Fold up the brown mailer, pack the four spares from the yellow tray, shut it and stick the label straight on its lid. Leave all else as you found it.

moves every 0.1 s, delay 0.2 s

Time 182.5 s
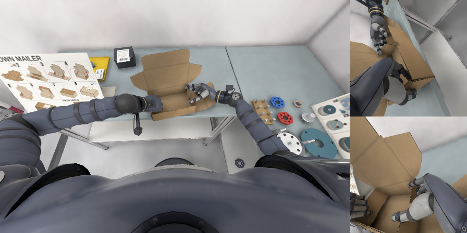C563 R521632349407533481478495597053t526502626i521595627m507545565r490541558l478541553e600615262 L473637329474589538405484472012t516474623i516438623m507456569r490460561l479461555e387584284 E498564

Lt500497499i500499500m500500497r500499498l500499498
Lt500499500i500498501m500499498
Lt499500500i500497501m500499501r499498500l500499500
Lt499500500m500500503r499499502l500500502
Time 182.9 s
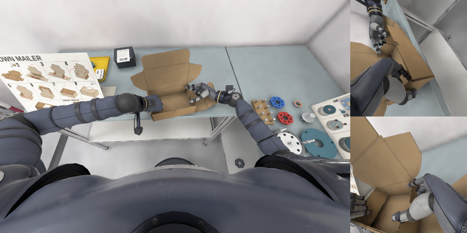C563 R521632350407533481478495598053t526502626i521595627m507545565r490541558l478541553e600615262 L473636329474589537405484472013t516474624i516436624m507456565r490459558l479460553e387584284 E498564

L501502502499500501500m500500502r500500501l500500501
L500503502498501505500t500499500i500501500m500500499r501501500
L500504503496502509500t500492499i500506499m500500507r500501506l501501505
L499504503495501512500t501482495i502517495m500501505r500500504l501501503
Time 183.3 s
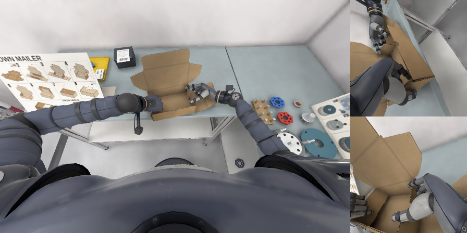C563 R521632350408533481478495597053t526502626i521595627m507545565r490541558l478541553e600615262 L473637329473589536406482472016t515476624i515433625m507456567r490459559l478459554e388584286 E498564

L497504503495501513500t502472490i504526490m500500501r499499500l500500501
L496504502496500512500t503472489i505525489m500500497r500500497l500500498
L497504501497499510500t503473488i504519490r500500497l500500498
L498504501498499507500t503472487i504522488m500500497r500499497l501499498
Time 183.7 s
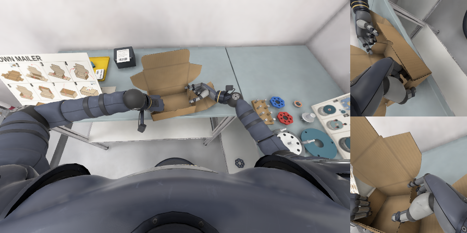C563 R521632349408533481478495597053t526502626i521595627m507545565r490541558l478541553e600615262 L472638329458585532410464476000t516466622i517445622m507456570r490459562l479460556e394584293 E498564

L498503501499500504500t504472487i505524487r500499497l501499498
Lt504468485i506528485m500500497l500499498
L498504501m500500497r500499497l500500498
hold
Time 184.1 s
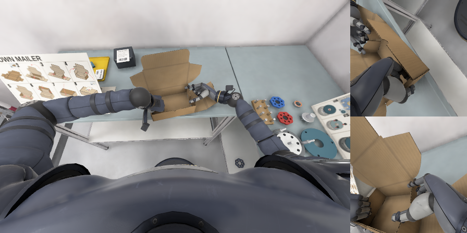C563 R521632349407533481478495597053t526502626i521595627m507545565r490541558l478541553e600615262 L471638329451582530413457476000t516464622i517444622m507456566r490458558l479459553e396584295 E498564

Lm500499498l500499498
hold
hold
hold
L497503502500499498500
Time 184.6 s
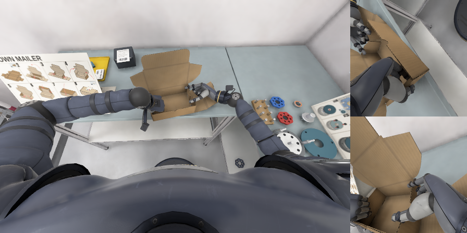C563 R521632350407533481478495598053t526502626i521595627m507545565r490541558l478541553e600615262 L471638329452582530413458476000t516463622i516444622m507455563r490457556l478458551e396584294 E498564

L497503501501499493500
L496502501503499488500
L496501501504499483500
L495501501504500481500
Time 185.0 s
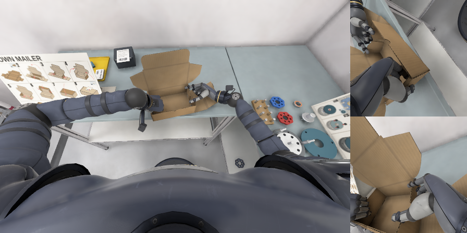C563 R521632349407533481478495597053t526502626i521595627m507545565r490541558l478541553e600615262 L471637329461586532409469475000t516462622i516444623m507455563r490457556l478458551e391583289 E498564

L495503501504500482500
L495508502503500487500
L495513501502500491500t505468482i505525485
L495518501t504467483i505525485
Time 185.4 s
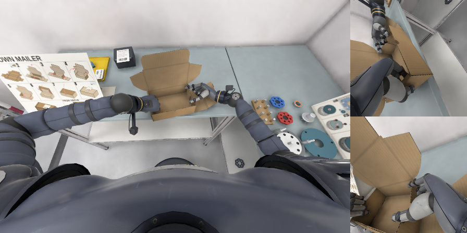C563 R521632350407533481478495597053t526502626i521595627m507545565r490541558l478541553e600615262 L471637330484591538404494473000t515465623i517448622m507453562r490457556l478458551e382583279 E498564

L494521501500500497500
hold
L493521501t503473489i503518490m500501501
Lt501490497i501506497m500500501
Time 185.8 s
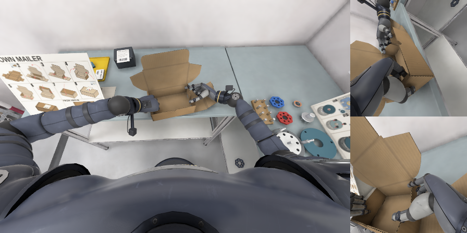C563 R521632350407533481478495597052t527503626i521596627m507545565r490541558l478541553e599615263 L471637330486591539404497473000t515467623i518449622m506453562r490457556l478458551e381583278 E498564

L493521501499500498500t500501500i500499500
Lt500501500i499497501
Lt501501500i500496501
Lt501501499i500495500m501500502
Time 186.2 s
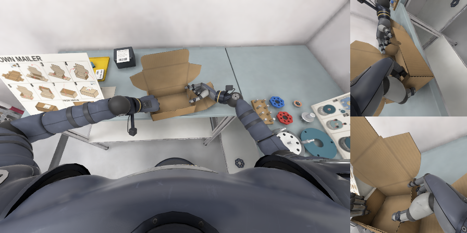C563 R521632350407533481478495597053t527503626i521595627m507545565r490541558l478541553e599615262 L472638330486591539404497473006t514472624i517448622m506454560r490457556l478458551e381583278 E498564

Lt501510500i499484502m501501505r500500503l500502504
Lt501518500i498477503m501502509r500501504l500501503
Li498479503m501502516r500502507l501502506
Lt500508500i499487501r500501504l500501503
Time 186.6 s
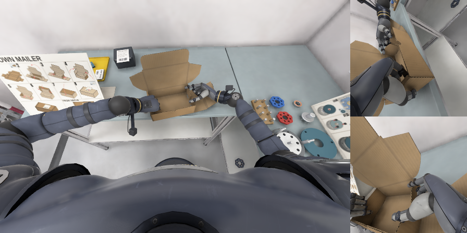C563 R521632350407533481478495597053t527503626i521595627m507545565r490541558l478541553e599615262 L472638330487591539404497474021t515480624i516433624m506455559r490458558l478460553e381583278 E498564

Lt499501500m500500517r500500504l500500503
Lm500499522r500500502l500500502
Li500499500m500498523r500500502
Lm500497524r500500502
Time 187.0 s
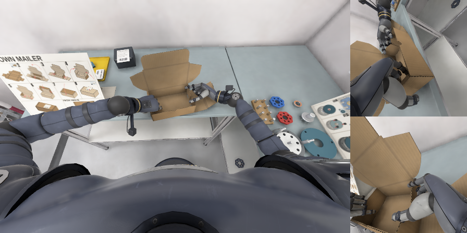C563 R521632350407533481478495597053t526503626i521596627m507545565r490541558l478541553e600615263 L472637330488591540404499474034t515488624i515420625m506457563r490459564l478460558e381583277 E498564

R498514499 Lm499495524r500500502l501500501
L494523502
Lm499494523r500501501l500500501
Lm499493523
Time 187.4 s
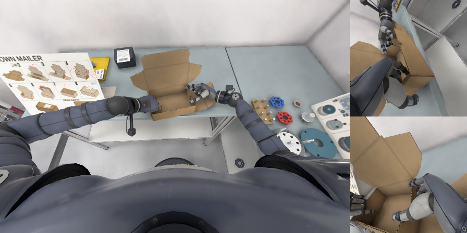C563 R521632350407533481478495597052t526503626i520596627m507545565r490541558l478541553e600615263 L472637330489591540404499474034t515488624i515420625m506458566r490459566l479460559e380583277 E498564

Lm499494515
Lm499495515
hold
L494514504
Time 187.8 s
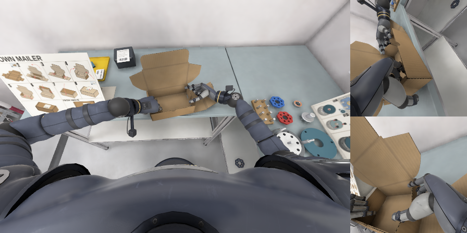C563 R521632350407533481478495598052t527503626i520596627m507545565r490541558l478541553e600615263 L472639329488591540403498474036t515488624i515420625m506454576r490459566l478460559e381583277 E498564

R498514500 L493512504499499499500m499496514
L493505504499499497500m499497513
L493495504500499495500m499498512
L494484505501499495500m499500510
L496476503500499495500m500503505e491484497
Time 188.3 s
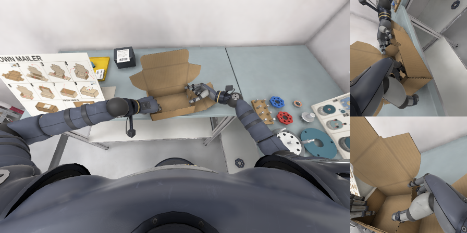C563 R521632349407533481478495597053t527503626i520596627m507545565r490541558l478541553e600615262 L471636329491591540404502473037t515488624i515420625m506451584r490460566l478461559e379582275 E498564

L502469500499497495500m500504495
L506467500497493496500m501504490
R500514499 L511476506492483493500
L515487513486474490500m500501495
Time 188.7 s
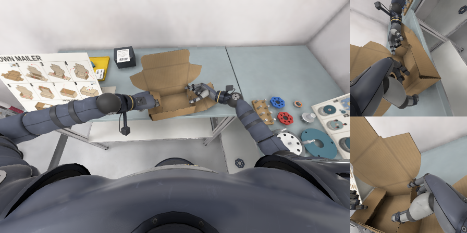C563 R521632349407533481478495597053t526501626i520594627m507545565r490541558l478541553e600615262 L471623328495592538406508468035t515488624i516420625m506455584r490460566l478461559e377576275 E498564

L517493516483469489500m500501494
L517495517483466488500
L517496517483465488500
L517498517484467488500e528516520
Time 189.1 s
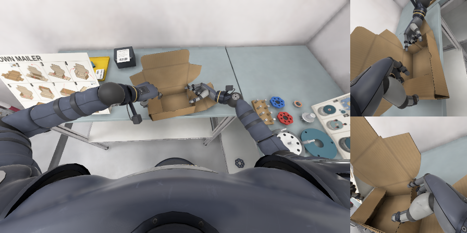C563 R521632349407533481478495597053t526501626i521594628m507545565r490541558l478541553e600615262 L478619332500599513432510428035t515488624i515420625m506457576r490460566l478461559e386585283 E498564

L518504518487475491500
L518509520491483494500
L517513519496491497500
L514514515
